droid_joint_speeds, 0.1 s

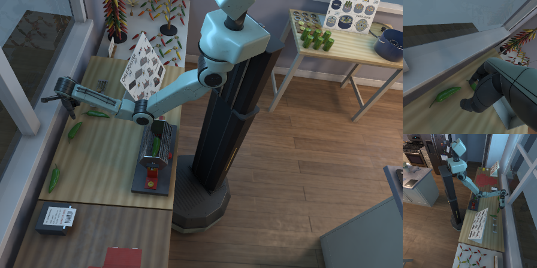R joints 37 35 81 -26 -107 61, 537 -432 159, 3 19 -98, -31 -93 -19, 31, tips 19 22 149, 20 91 150, 8 52 89, -13 48 79. Torso joints 687. Base. Camera 705 574 1352, -44 -38 -81, -79 59 15

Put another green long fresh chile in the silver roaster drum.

[0.16, -0.05, -0.46, -0.39, 0.09, 0.27, 0.73, 0.000, 0.000, 0.000, 0.000, 0.000, 0.000, 0.000, 0.000, 0.000, 0.000, 0.000, 0.000, 0.000, 0.000, 0.000, 0.00]
